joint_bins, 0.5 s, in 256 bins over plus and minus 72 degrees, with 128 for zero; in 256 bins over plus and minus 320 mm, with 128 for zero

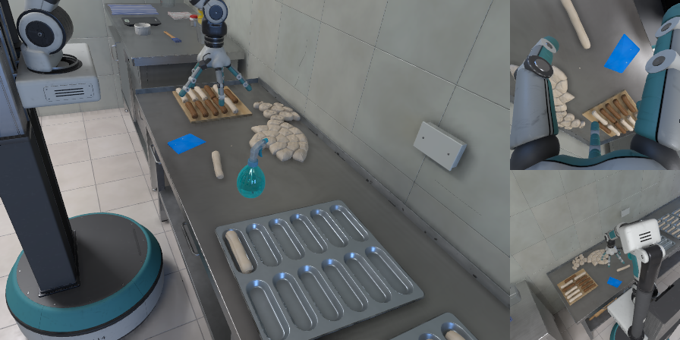R joints 14 18 116 0 46 -102, 511 -114 983, 0 0 -100, 4 100 0, 158, tips 0 -88 147, 113 -37 129, 52 71 147, -52 71 147, -113 -36 129. Torso joints 700. Base. Camera 131 -1169 1467, 39 72 -58, 90 -42 8

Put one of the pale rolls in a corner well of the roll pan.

110 130 133 129 120 175 202 128 133 128 128 128 128 124 122 128 132 122 128 128 128 128 128 128 128 128
